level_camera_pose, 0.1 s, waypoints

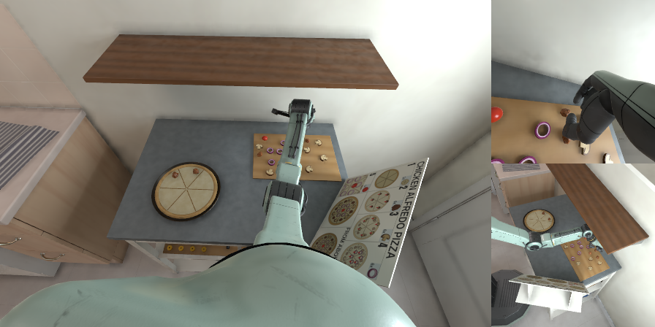R 234 722 707, -1 100 -1, 50 1 86, 15, tips 22 32 129, 23 81 131, 8 52 90, -13 48 79. Base. Head 26 54. Camera 772, 0 81 59, 100 0 0
R559681427499600499550501586015t500500500i500500500m500500500r500500500 B500500500 E500500

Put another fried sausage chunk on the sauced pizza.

R559681427500600499550501587014t500501499i500499500 B501500500 E499500
